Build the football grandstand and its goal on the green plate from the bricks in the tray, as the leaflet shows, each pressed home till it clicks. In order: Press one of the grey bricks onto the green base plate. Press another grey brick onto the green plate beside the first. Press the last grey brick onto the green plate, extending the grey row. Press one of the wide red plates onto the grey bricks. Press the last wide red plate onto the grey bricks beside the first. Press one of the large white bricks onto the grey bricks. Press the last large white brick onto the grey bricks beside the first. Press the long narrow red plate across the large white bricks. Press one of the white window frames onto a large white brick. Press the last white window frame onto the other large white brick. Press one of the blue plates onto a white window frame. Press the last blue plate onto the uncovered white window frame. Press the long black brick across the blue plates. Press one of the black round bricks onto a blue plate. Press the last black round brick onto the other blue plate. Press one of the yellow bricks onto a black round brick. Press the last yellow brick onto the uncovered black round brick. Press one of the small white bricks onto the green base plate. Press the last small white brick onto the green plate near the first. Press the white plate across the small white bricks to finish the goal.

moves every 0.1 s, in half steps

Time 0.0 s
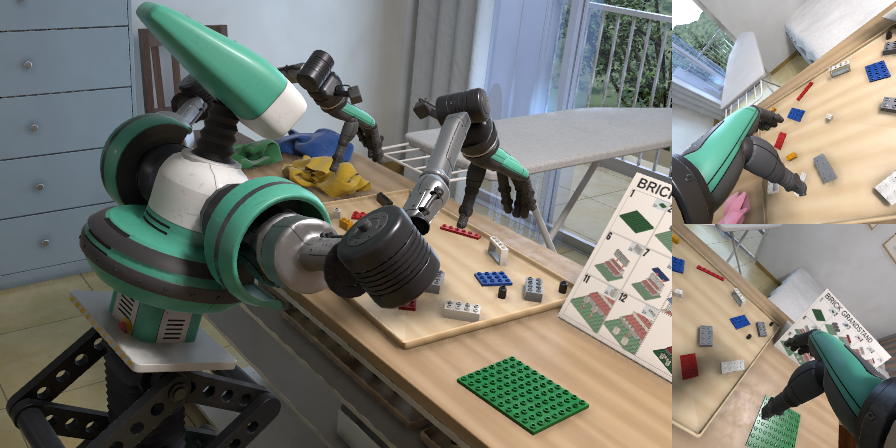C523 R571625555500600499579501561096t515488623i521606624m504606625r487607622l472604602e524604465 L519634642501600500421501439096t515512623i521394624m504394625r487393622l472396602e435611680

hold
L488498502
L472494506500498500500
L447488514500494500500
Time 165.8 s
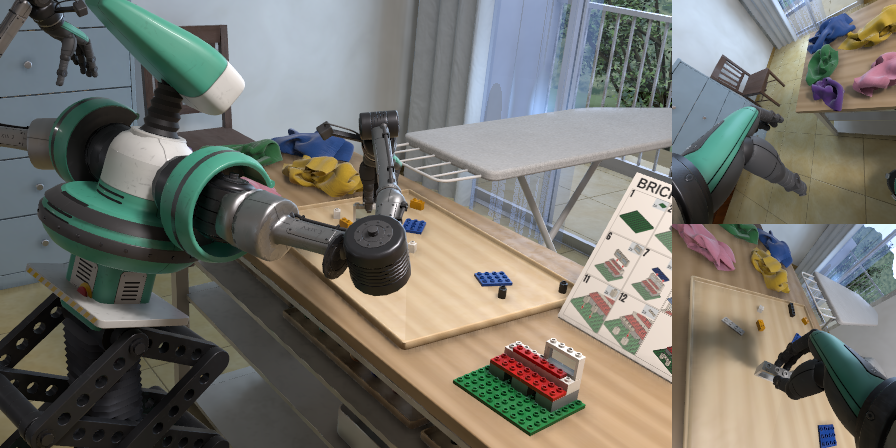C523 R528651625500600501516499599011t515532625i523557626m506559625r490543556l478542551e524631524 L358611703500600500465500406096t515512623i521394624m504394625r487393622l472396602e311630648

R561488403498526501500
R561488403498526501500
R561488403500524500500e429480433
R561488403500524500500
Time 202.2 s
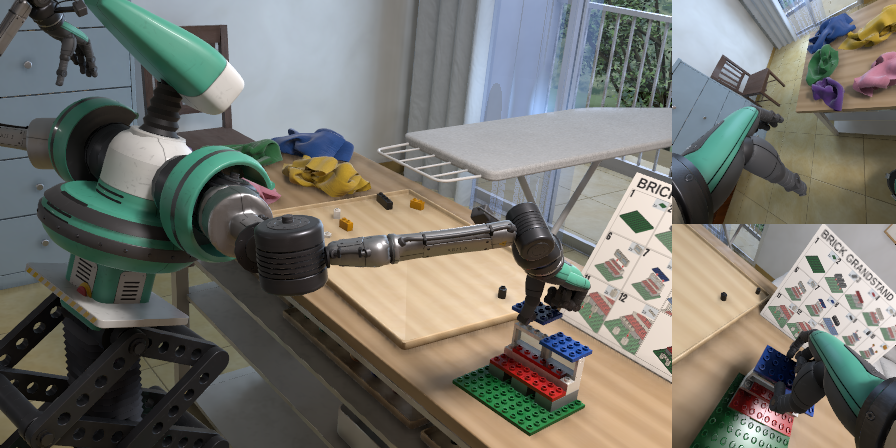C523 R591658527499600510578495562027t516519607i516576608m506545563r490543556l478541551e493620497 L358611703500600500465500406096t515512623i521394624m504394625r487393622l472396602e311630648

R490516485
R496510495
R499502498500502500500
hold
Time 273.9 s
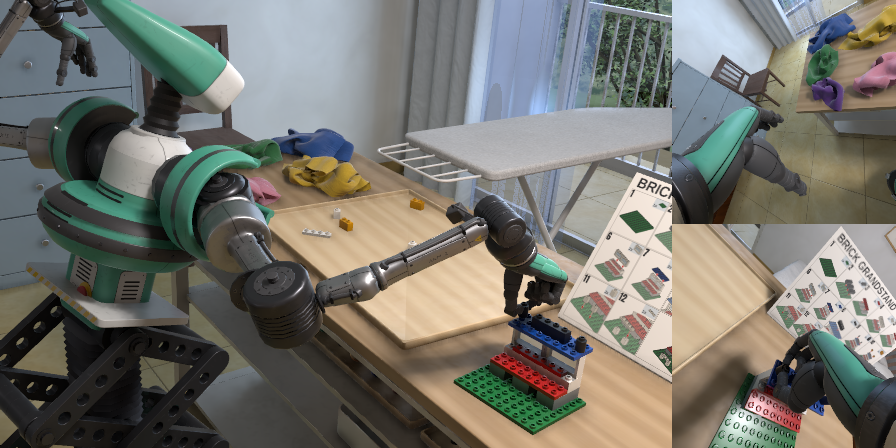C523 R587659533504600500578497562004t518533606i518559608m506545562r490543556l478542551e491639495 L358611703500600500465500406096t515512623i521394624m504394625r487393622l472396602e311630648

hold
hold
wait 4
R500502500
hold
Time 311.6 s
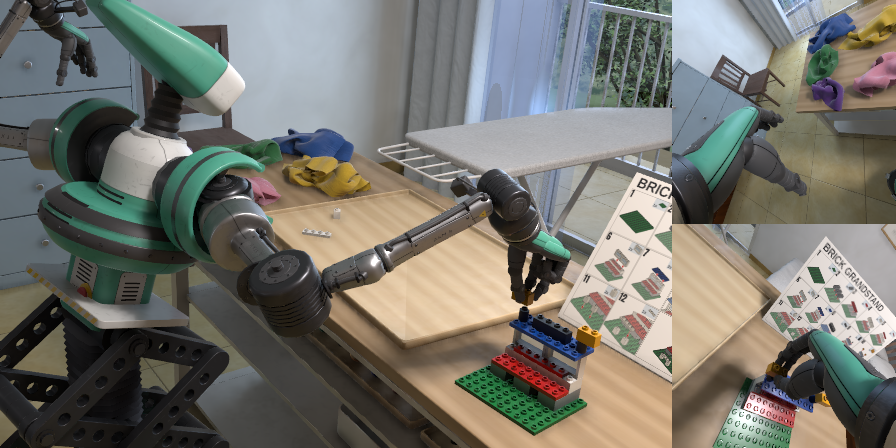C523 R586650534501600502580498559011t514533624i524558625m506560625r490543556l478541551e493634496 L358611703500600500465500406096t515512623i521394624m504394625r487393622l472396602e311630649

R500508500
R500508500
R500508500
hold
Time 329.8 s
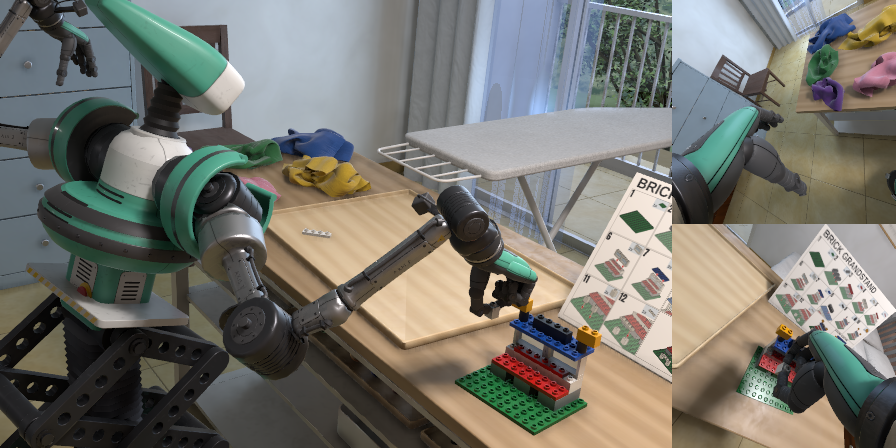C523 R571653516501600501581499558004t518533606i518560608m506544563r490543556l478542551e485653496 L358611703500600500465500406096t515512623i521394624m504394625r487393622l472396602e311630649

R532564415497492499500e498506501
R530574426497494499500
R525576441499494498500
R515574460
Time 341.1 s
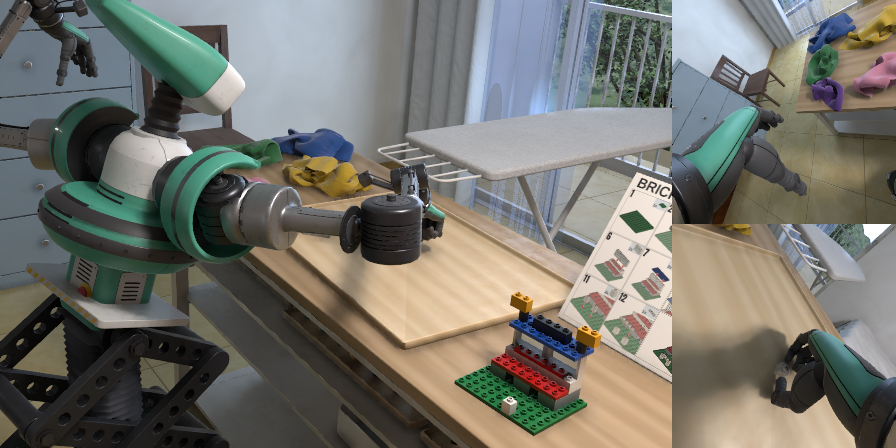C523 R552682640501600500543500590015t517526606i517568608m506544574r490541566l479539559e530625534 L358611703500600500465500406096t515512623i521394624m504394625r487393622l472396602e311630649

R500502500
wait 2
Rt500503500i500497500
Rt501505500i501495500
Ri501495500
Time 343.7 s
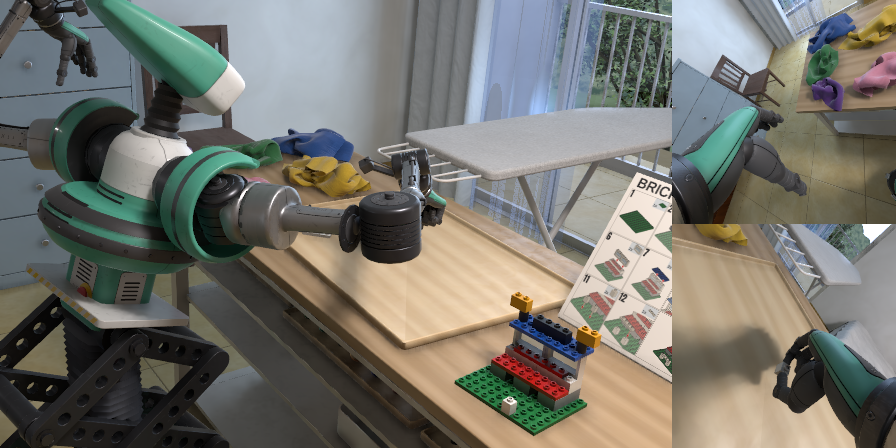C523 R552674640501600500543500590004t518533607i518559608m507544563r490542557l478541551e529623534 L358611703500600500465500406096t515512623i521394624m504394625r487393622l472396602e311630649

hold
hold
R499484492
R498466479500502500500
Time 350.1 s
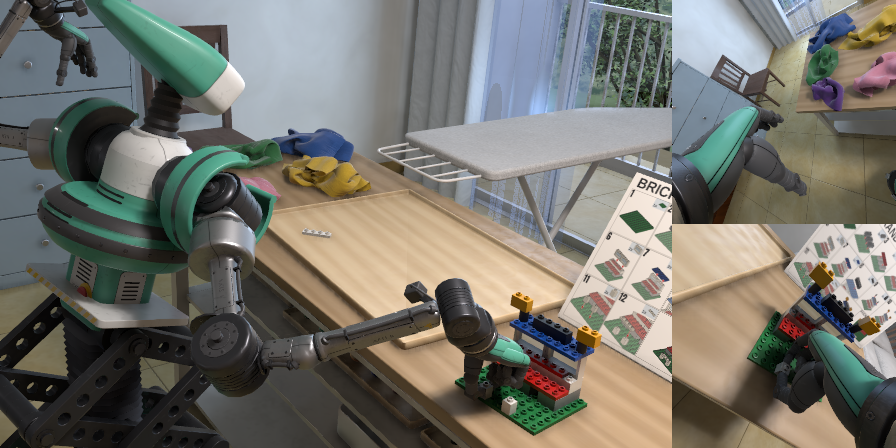C523 R570682509503600501578498562006t518532607i518560609m507545563r490543556l478542551e473661496 L358611703500600500465500406096t515512623i521394624m504394625r487393622l472396602e311630649

Rt500497500i500502500
Rt500497500i500503500
R500500500t500494500i499508499m500499504r500499502l500499503
Rt499496500i499506499m500499506r500498506
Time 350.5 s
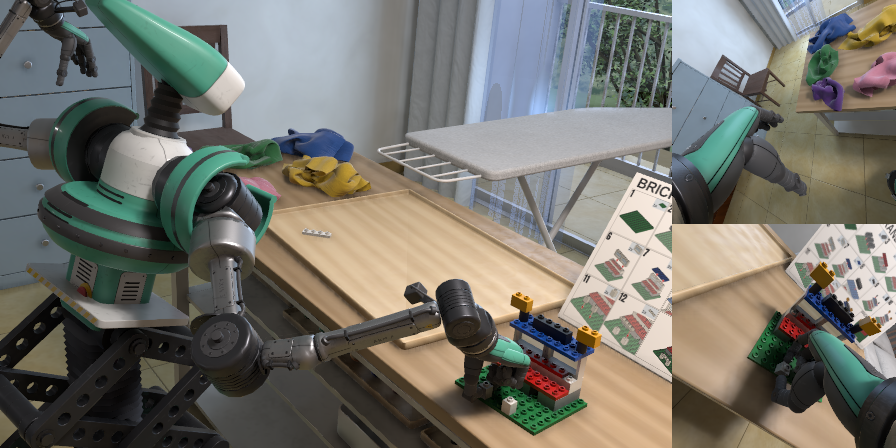C523 R570682509503600501578498563014t518527607i518566608m507544565r490542557l478541552e473661496 L358611703500600500465500406096t515512623i521394624m504394625r487393622l472396602e311630649

Rm500500506r500499505l501498506
Rm500500506l500499503
Rm500499505r500500502l500500503
R500498500r500500502l500500502
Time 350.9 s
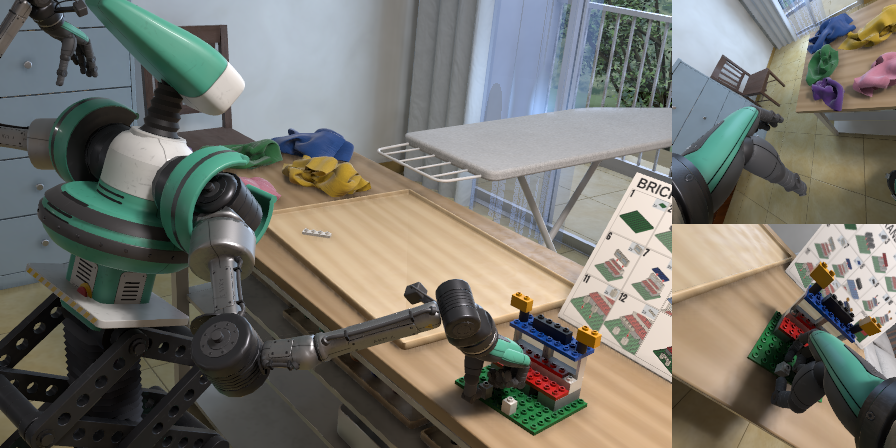C523 R570682509503600501578498563015t517525607i517568608m507543573r490541562l478540557e473661496 L358611703500600500465500406096t515512623i521394624m504394625r487393622l472396602e311630649

R500496500m500500502r500500502
R500494500r500500502
R500486500r500500502l501500501
R500474500
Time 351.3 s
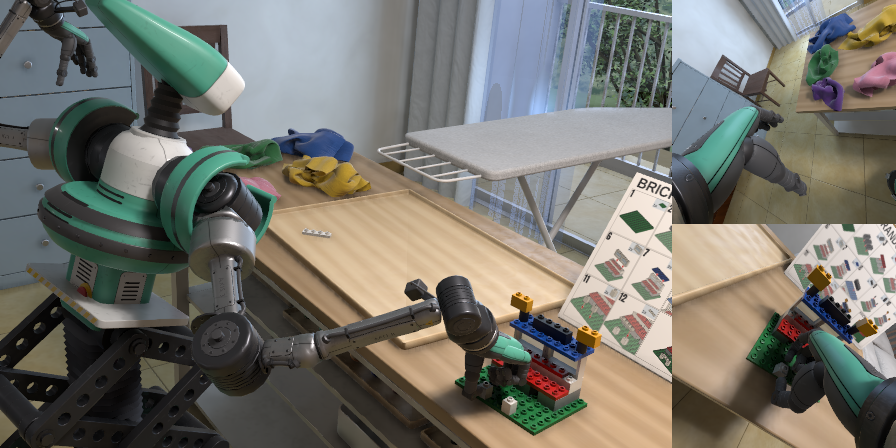C523 R570680509503600501578498563015t517525607i517568608m507544574r490541565l478540558e473660496 L358611703500600500465500406096t515512623i521394624m504394625r487393622l472396602e311630649

R499460503r500499501
R498446507r500499501l500499501e516488498
R492434523498498501500e521486498
R485428549498494501500
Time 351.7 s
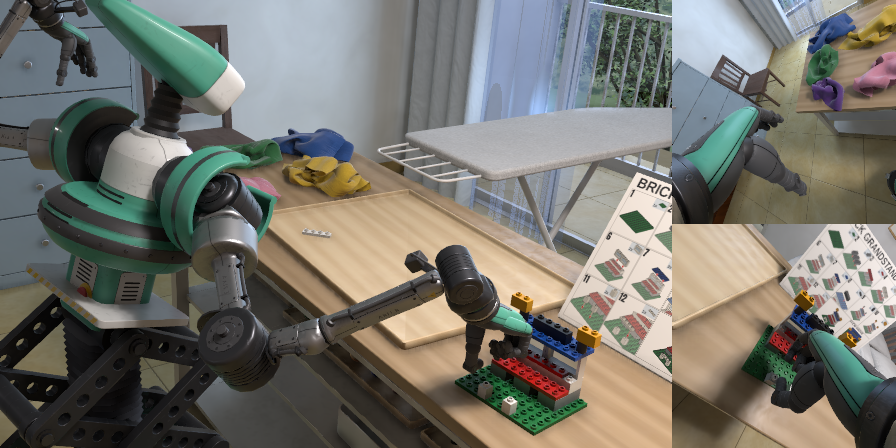C523 R569668512503600500577498564015t517525607i517568608m507544574r490540566l478539559e476658495 L358611703500600500465500406096t515512623i521394624m504394625r487393622l472396602e311630649

R479432573501490502500
R476444588501490502500
R477456597500488500500e520494503
R477466601500488500500
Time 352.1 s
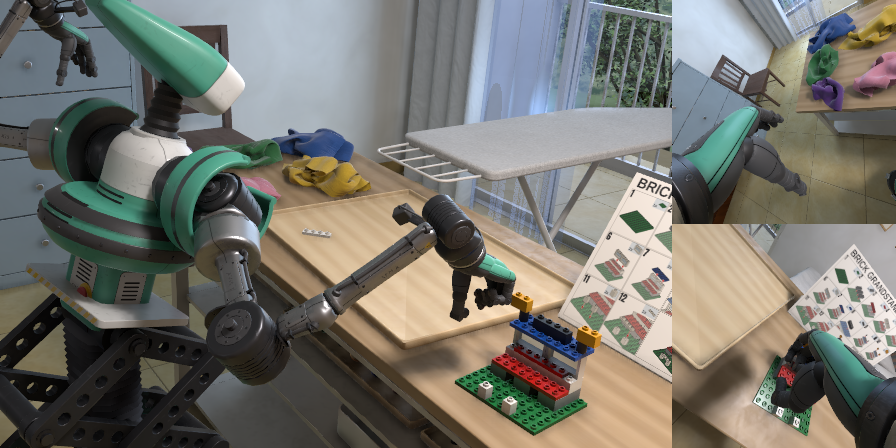C523 R564657531503600500572498570015t517525607i517568608m507544574r490540566l478539559e479655495 L358611703500600500465500406096t515512623i521394624m504394625r487393622l472396602e311630649

R478472603501488502500
R478476605501488502500
R479480607501488502500e537482507
R477484607501488502500e540484510
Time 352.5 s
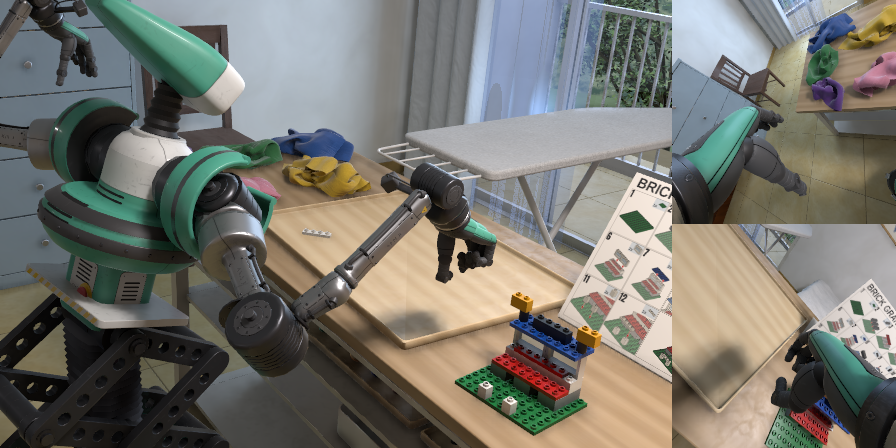C523 R560652553501600500566499575015t517525607i517568608m507544574r490540566l478539559e486651496 L358611703500600500465500406096t515512623i521394624m504394625r487393622l472396602e311630649

R477488607500488500500e544484513
R477490607502488499500
R477492607503488501500
R475494606501486502500
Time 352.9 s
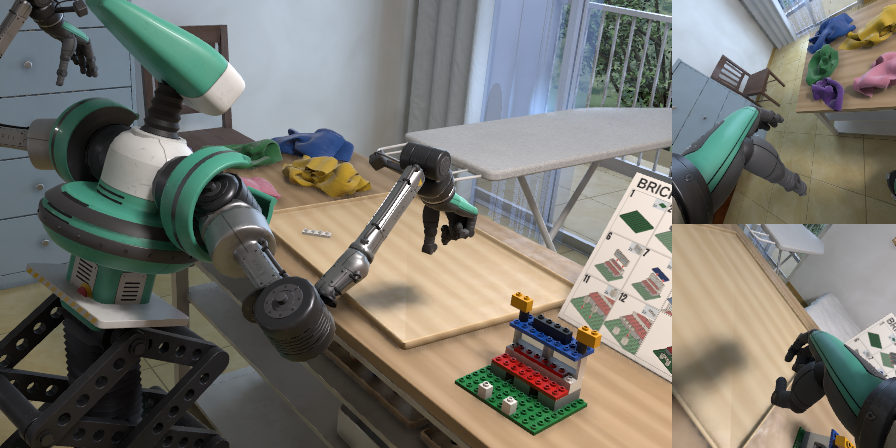C523 R555650576501600500559499581015t517525607i517568608m507544574r490540566l478539559e495646499 L358611703500600500465500406096t515512623i521394624m504394625r487393622l472396602e311630649

R472498605500486500500
R470500606502488499500
R467502605502488499500
R465504604500488500500
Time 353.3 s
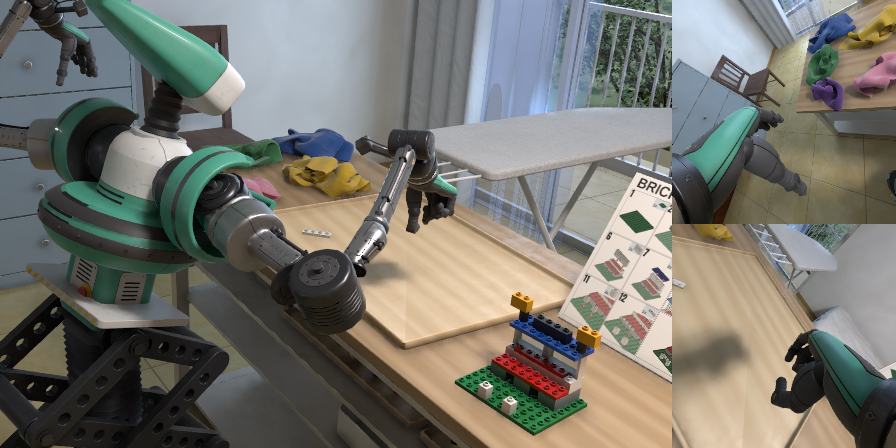C523 R549650598501600500551500586015t517525607i517568608m507544574r490540566l478539559e506637504 L358611703500600500465500406096t515512623i521394624m504394625r487393622l472396602e311630649

R460506601500488500500
R455508601503486501500
R452510598503486501500
R449512595502488499500
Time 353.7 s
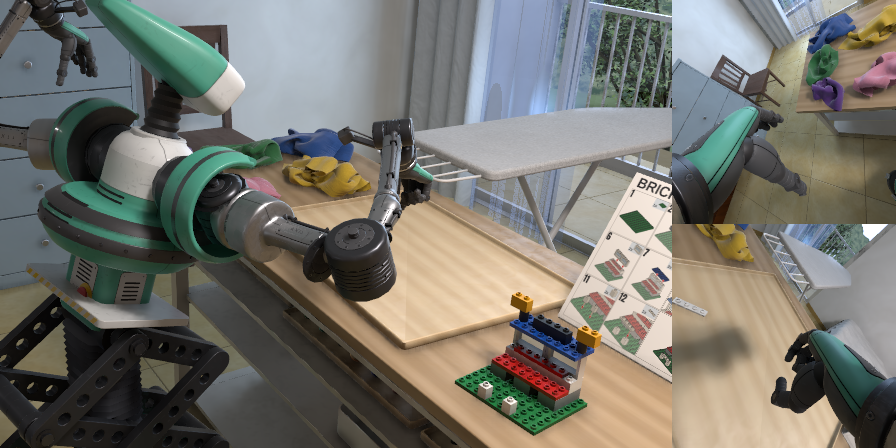C523 R539653619500600500542500591015t517525607i517568608m507544574r490540566l478539559e518629515 L358611703500600500465500406096t515512623i521394624m504394625r487393622l472396602e311630649

R443516591502488499500e543464563
R437520586500488500500e538460565 Le499500496
R431522582500488500500
R429528577502488499500
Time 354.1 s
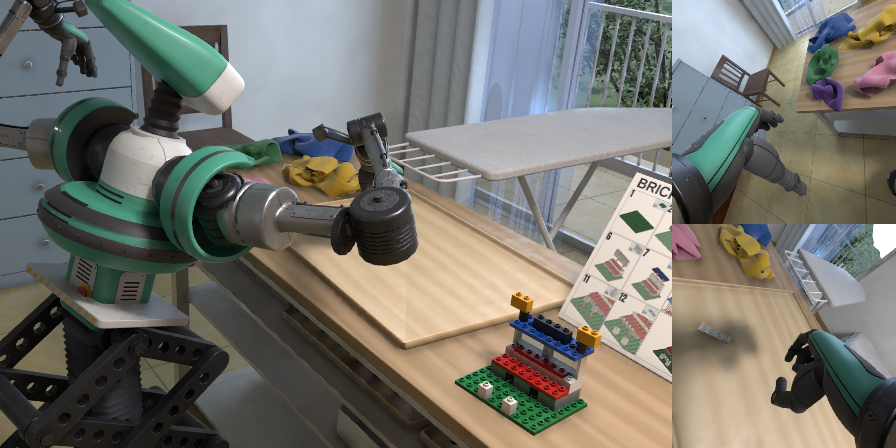C523 R526657637500600499534501594015t517525607i517568608m507544574r490540566l478539559e527621529 L358611703500600500465500406096t515512623i521394624m504394625r487393622l472396602e311630649

R426532574503488501500
R423536566503490501500e521476578
R422542560500492500500e521476576
R428550551500492500500e517486573
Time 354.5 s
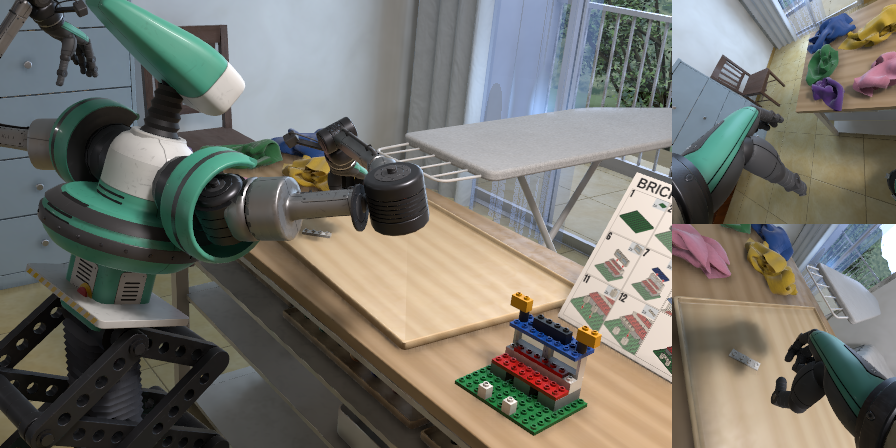C523 R509665651500600499527501596015t517525607i517568608m507544574r490540566l478539559e532616545 L358611703500600500465500406096t515512623i521394624m504394625r487393622l472396602e311630649

R440554538502492499500
R458554525
R475544514502498499500
R488532507501498502500
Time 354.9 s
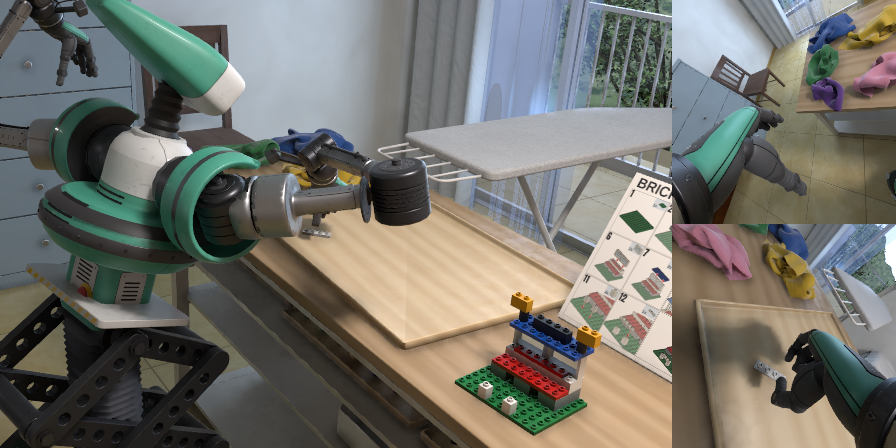C523 R501676656500600500524500597015t517525607i517568608m507544574r490540566l478539559e534617556 L358611703500600500465500406096t515512623i521394624m504394625r487393622l472396602e311630649

R496518501
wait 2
R500500500
hold
R498502501
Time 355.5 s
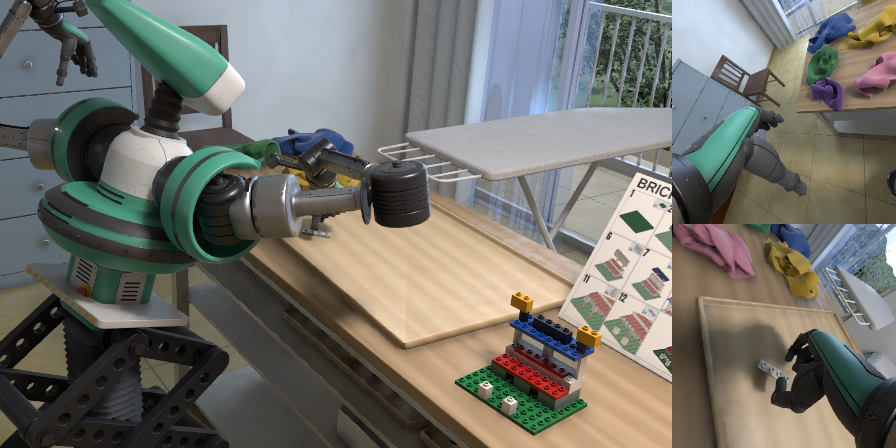C523 R501678656500600500524500597015t517525607i517568608m507544574r490540566l478539559e534618556 L358611703500600500465500406096t515512623i521394624m504394625r487393622l472396602e311630649

R496506500
R495512498499500498500
R497518497
R499520498
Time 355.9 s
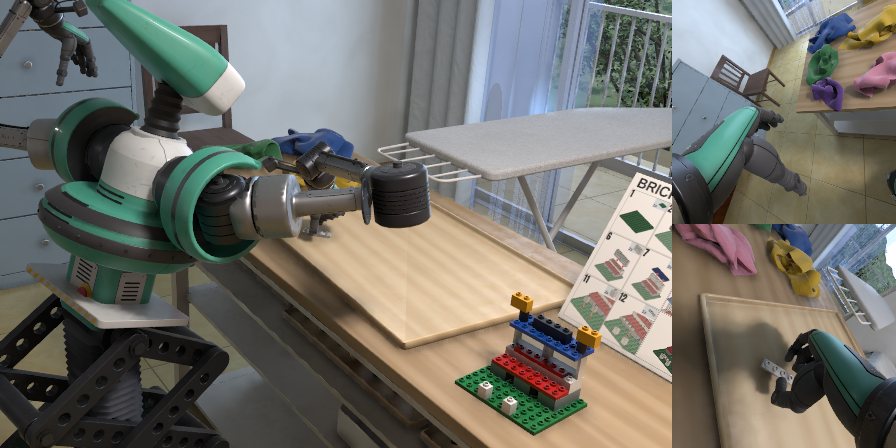C523 R500680656500600500524500597015t517525607i517568608m507544574r490540566l478539559e534619557 L358611703500600500465500406096t515512623i521394624m504394625r487393622l472396602e311630649

R500518500
R500516500
R500514500
R500510500
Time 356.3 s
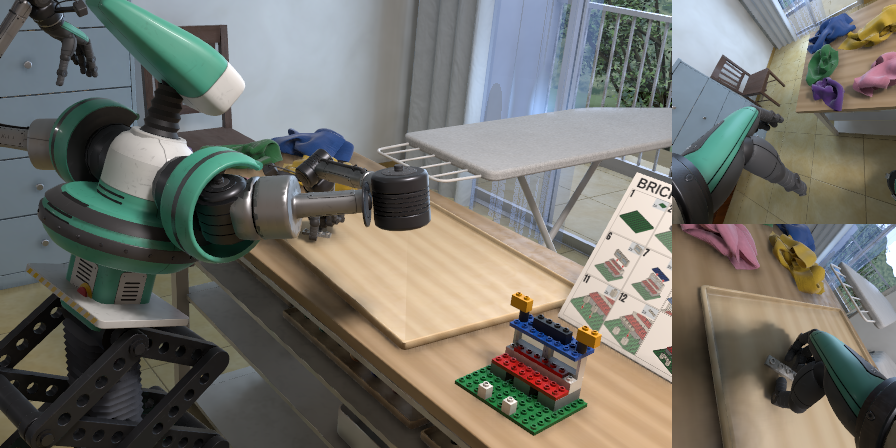C523 R500684656500600500524500597015t517525607i517568607m507544574r490540566l478539559e535621557 L358611703500600500465500406096t515512623i521394624m504394625r487393622l472396602e311630649

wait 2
Ri500501501
hold
Rt501505500i501496501
hold
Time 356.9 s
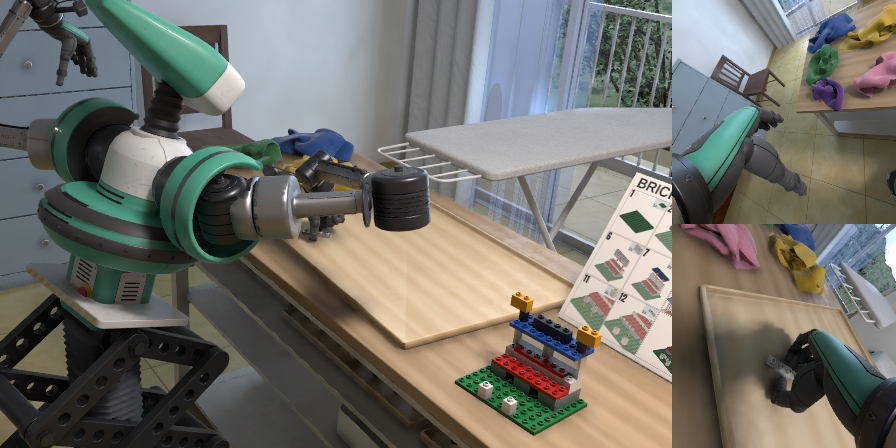C523 R500684656500600500524500597012t517528606i518566607m507544574r490540566l478539559e535621557 L358611703500600500465500406096t515512623i521394624m504394625r487393622l472396602e311630649

Ri500496501
Rt500502500i500495500
hold
Rt500502500i501496500
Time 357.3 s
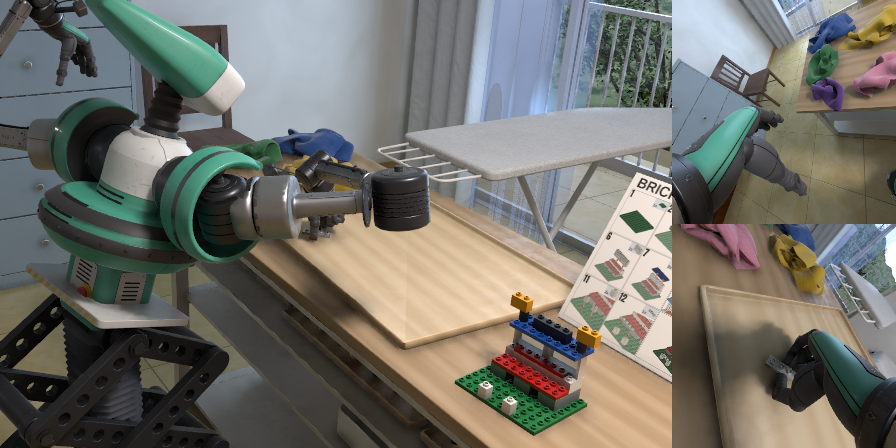C523 R500684656500600500524500597006t518531606i518561607m507544574r490540566l478539559e535621558 L358611703500600500465500406096t515512623i521394624m504394625r487393622l472396602e311630649

Rt500503500i500496501
Rt500503500i500496501
Rt500500499i500499499
Rt501503498i501497498m500500498r500500498l501501498
Rt501506497i501495497m500500497r500500497
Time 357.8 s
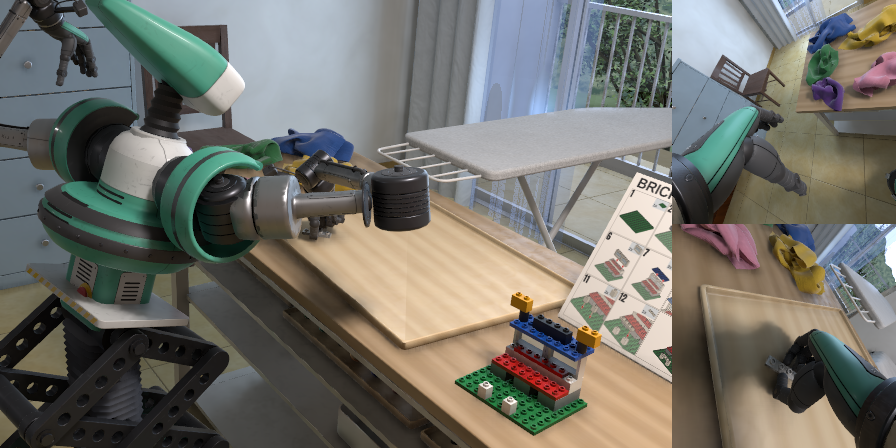C523 R500684656501600500524500597004t518532606i519559607m507544573r490540565l479539558e535621558 L358611703500600500465500406096t515512623i521394624m504394625r487393622l472396602e311630649

Rm500500497r500500497l501501497
Rt500506497i501493497m500500497r500500497
Rm500500497r500500497l500500498
Rm500500497r500500497l500500498
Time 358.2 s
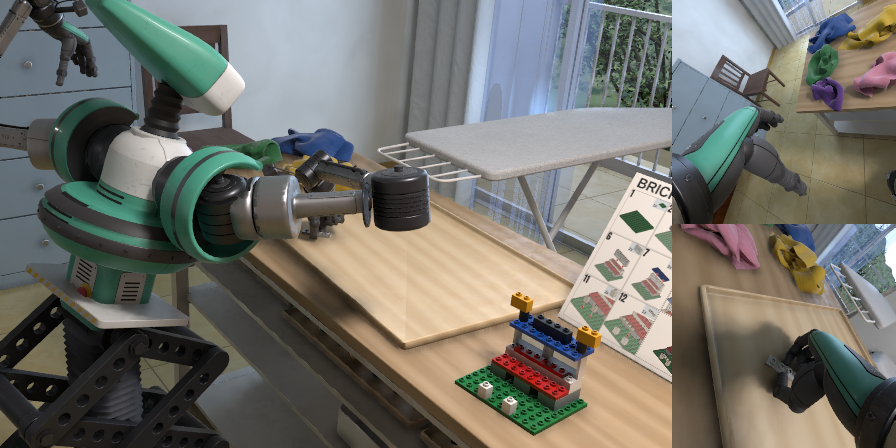C523 R500684656501600500524500597004t518533606i518559607m507544569r490540561l479540555e535621557 L358611703500600500465500406096t515512623i521394624m504394625r487393622l472396602e311630649

R499498498
R499490498m500500497r500501497l500501498e499492498
R500482500e497484499
R500476500m500500497r500501497l500501498
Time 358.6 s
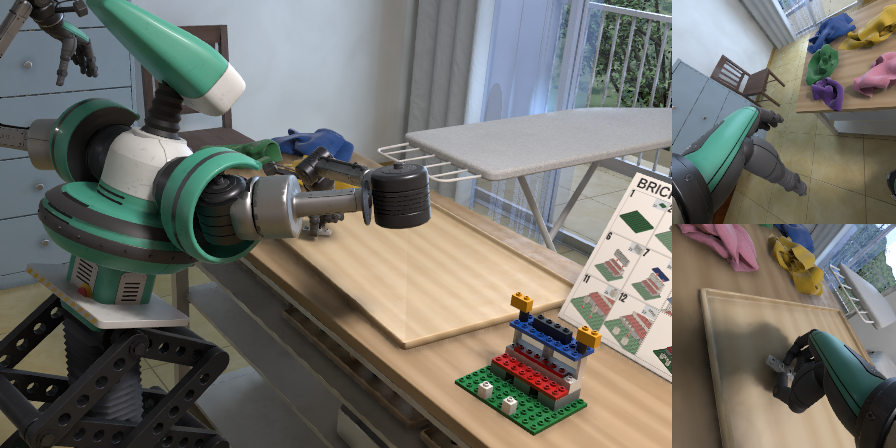C523 R500681656500600500524500597004t518533606i518559607m507544566r490541558l478541553e534619557 L358611703500600500465500406096t515512623i521394624m504394625r487393622l472396602e311630649

R500472500
R502474499m500501498r500501498l500501498
R500478500
R500486500
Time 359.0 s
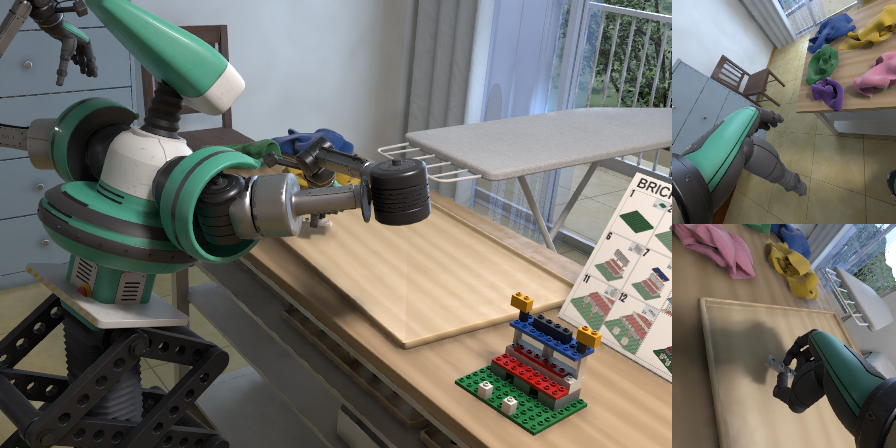C523 R500677656500600500524500597004t518533606i518559607m507545563r490542556l478542551e534617556 L358611703500600500465500406096t515512623i521394624m504394625r487393622l472396602e311630649

Rr500502499
hold
hold
R503482497
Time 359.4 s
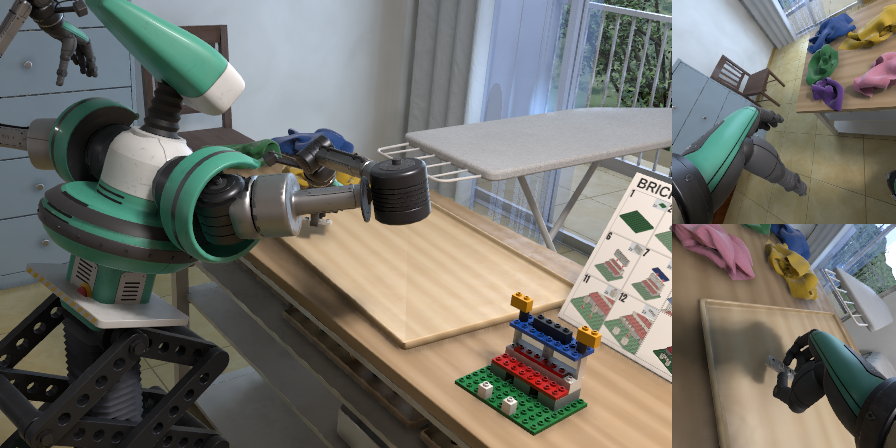C523 R500676656500600500524500597004t518533606i518559607m507545563r490543555l478542551e534617556 L358611703500600500465500406096t515512623i521394624m504394625r487393622l472396602e311630649

R509462490
R522444474500502500500
R539438457500506500500
R552440441501508502500
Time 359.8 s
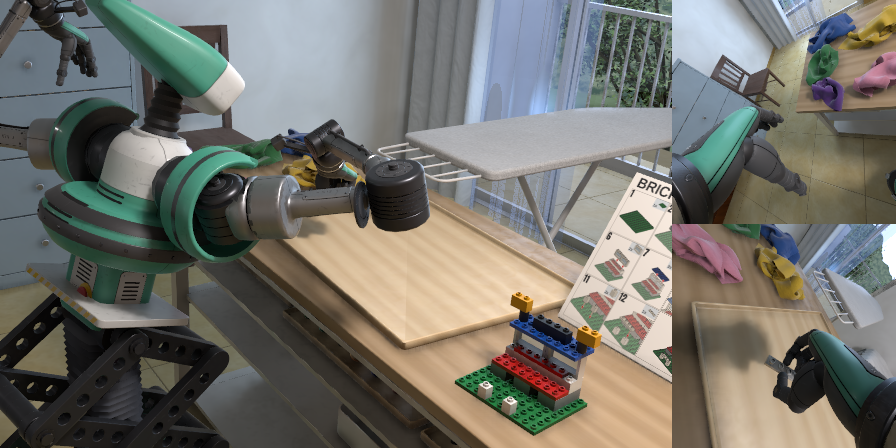C523 R506664650500600500526500596004t518533606i518559607m507545563r490543555l478542551e532616548 L358611703500600500465500406096t515512623i521394624m504394625r487393622l472396602e311630649

R561448429501510502500e475512407
R565458419498510501500
R566464415498512501500
R564470411498512501500
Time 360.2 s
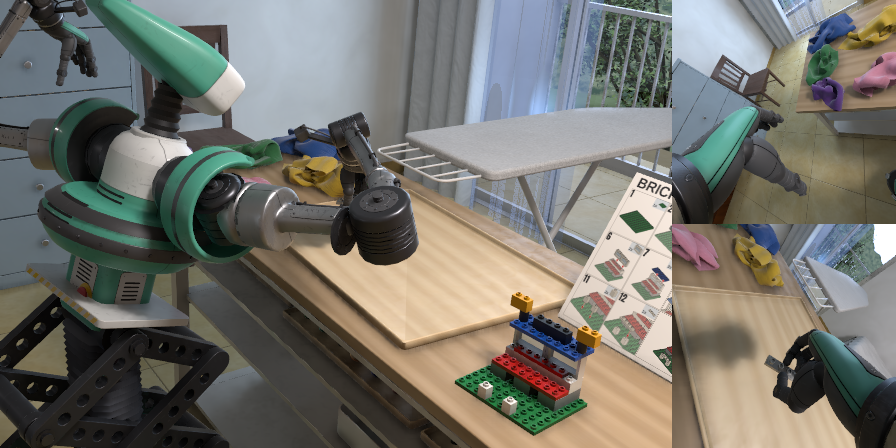C523 R520656633500600501534499594004t518533606i518560607m507545563r490543555l478542551e526621528 L358611703500600500465500406096t515512623i521394624m504394625r487393622l472396602e311630649

R561476408498512501500
R558480405498512501500
R557484403500512500500
R556486401500512500500
